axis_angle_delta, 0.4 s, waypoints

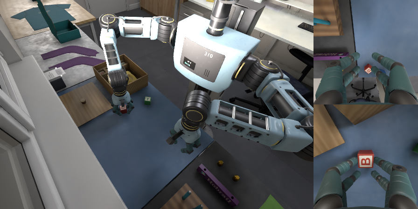R 422 -193 34, 0 0 -100, -87 49 0, 31, tips 19 -24 131, 19 24 131, -19 21 131, -19 -20 131. L 411 163 156, 0 0 -100, -15 -99 0, 26, tips 19 21 131, 19 -21 131, -19 -21 131, -19 21 131. Base. Camera 690 259 716, -48 -41 -78, -69 73 4

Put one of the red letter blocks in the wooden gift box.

right position: 0.0 0.0 0.1; gripper: 3.3; thumb: 0.0 -0.1 0.0; index: 0.0 0.0 0.0; middle: 0.0 -0.8 0.0; ring: 0.0 0.7 0.0
left position: 0.0 0.0 -0.1; rotation: -0.93 0.37 -0.04 0.7; thumb: 0.0 -0.1 0.0; index: 0.0 0.0 0.0; middle: 0.0 0.0 0.0; ring: 0.0 0.1 0.0
base: 0.0 0.0 0.0
